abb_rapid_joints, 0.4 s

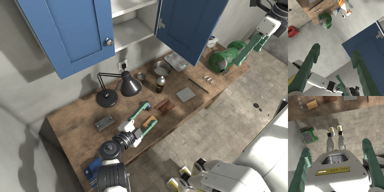R joints 168 8 -125 72 69 115 -61, 348 -64 746, 0 0 -100, 0 -100 0, 124. L joints 35 87 -12 117 -29 46 34, 449 311 499, 26 -93 -25, 74 3 67, 78. Torso joints 574. Camera 233 575 1176, 38 -38 -84, -61 -79 8
T_ROB_R: MoveAbsJ [168.1,7.7,-125.3,72.3,69.2,115.2,-61.4], vmax, fine, tool0;
T_ROB_R: g_MoveTo 124.0;
T_ROB_L: MoveAbsJ [34.6,87.2,-12.2,116.7,-29.2,45.8,34.3], vmax, fine, tool0;
T_ROB_L: g_MoveTo 78.0;
Set_torso [574.0];

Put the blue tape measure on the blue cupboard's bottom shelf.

T_ROB_R: MoveAbsJ [168.1,7.7,-125.3,72.4,69.3,115.1,-61.3], vmax, fine, tool0;
T_ROB_L: MoveAbsJ [37.7,77.6,-19.5,126.1,-38.5,14.2,17.6], vmax, fine, tool0;
